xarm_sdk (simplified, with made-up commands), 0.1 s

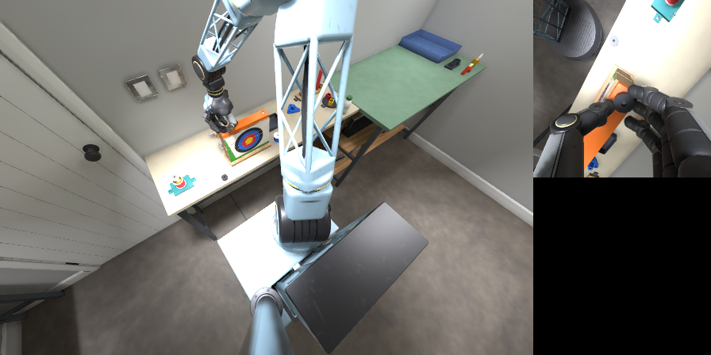R 612 -38 257, 2 1 -100, 88 47 3, 28, tips 0 -24 175, 30 17 176, 0 27 178, -30 15 176. Base. Camera -6 164 864, 40 -29 -87, -59 -81 0
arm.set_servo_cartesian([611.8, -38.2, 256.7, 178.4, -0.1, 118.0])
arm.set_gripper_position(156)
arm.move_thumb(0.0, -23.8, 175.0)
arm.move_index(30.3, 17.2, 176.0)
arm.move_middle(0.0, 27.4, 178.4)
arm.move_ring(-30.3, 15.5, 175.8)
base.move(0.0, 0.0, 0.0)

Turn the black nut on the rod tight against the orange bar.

arm.set_servo_cartesian([612.5, -37.4, 256.6, 178.4, -0.1, 116.0])
arm.set_gripper_position(72)
arm.move_thumb(0.0, -4.5, 166.8)
arm.move_index(30.3, 12.2, 174.0)
arm.move_middle(0.0, 11.4, 173.4)
arm.move_ring(-30.3, 11.3, 173.9)
base.move(0.1, 0.0, 0.0)
